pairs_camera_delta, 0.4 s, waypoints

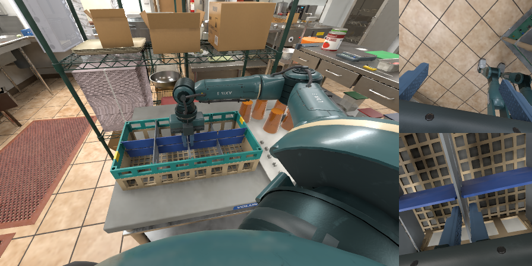R -42 36 572, 0 74 67, 99 -11 13, 14. L -554 257 103, 0 74 67, 77 -43 48, 110. Base. Head -40 42. Camera 516, 0 -74 -67

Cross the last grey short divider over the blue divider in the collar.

R: position x=+0 y=-5 z=-5 grip=+1 | L: position x=+0 y=+0 z=-1
